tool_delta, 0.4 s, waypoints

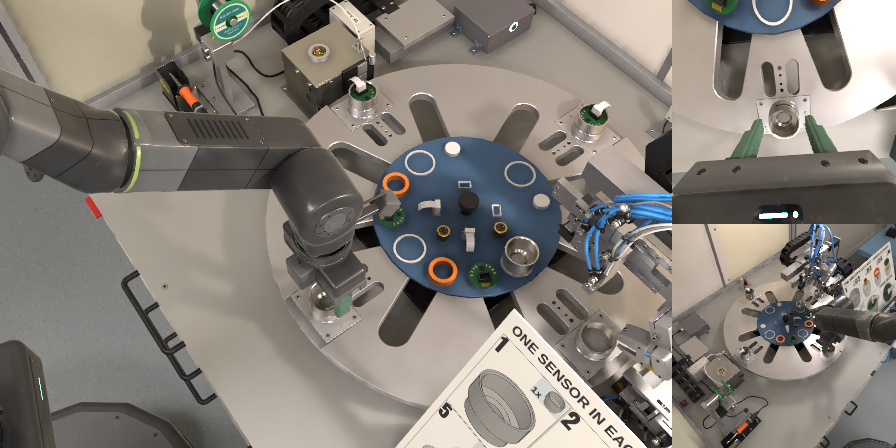R -35 825 388, 0 100 0, 58 0 -81, 57. Base. Camera 877, -2 86 51, 100 3 0

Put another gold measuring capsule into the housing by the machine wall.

R577504477500500500480 B500500500
